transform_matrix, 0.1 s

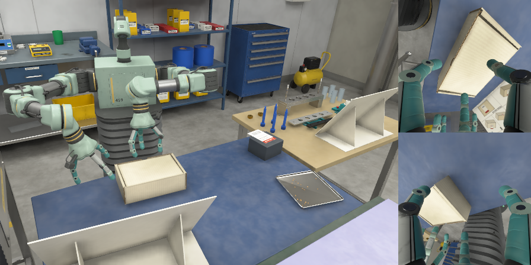R 577 -160 123, -5 36 -93, -83 -53 -16, 140, tips 0 -78 147, 68 39 147, -68 39 147. L 489 20 131, 27 3 -96, 37 92 14, 95, tips 0 55 147, 48 -28 147, -48 -28 147. Base. Camera 1521 -115 764, -83 28 -47, 30 95 4
right matrix: 0.550 -0.834 -0.049 0.577 -0.769 -0.528 0.361 -0.160 -0.327 -0.160 -0.931 0.123; gripper: 0.140; thumb: 0.000 -0.078 0.147; index: 0.068 0.039 0.147; middle: -0.068 0.039 0.147
left matrix: -0.889 0.372 0.267 0.489 0.395 0.918 0.034 0.020 -0.232 0.136 -0.963 0.131; gripper: 0.095; thumb: 0.000 0.055 0.147; index: 0.048 -0.028 0.147; middle: -0.048 -0.028 0.147
base: 0.000 0.000 0.000

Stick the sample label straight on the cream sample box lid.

right matrix: 0.307 -0.952 0.015 0.589 -0.937 -0.299 0.178 -0.132 -0.165 -0.069 -0.984 0.137; gripper: 0.120; thumb: 0.000 -0.068 0.147; index: 0.057 0.033 0.146; middle: -0.058 0.034 0.146
left matrix: -0.889 0.372 0.267 0.503 0.394 0.919 0.032 0.062 -0.233 0.134 -0.963 0.130; gripper: 0.075; thumb: 0.000 0.046 0.147; index: 0.038 -0.022 0.147; middle: -0.038 -0.022 0.147
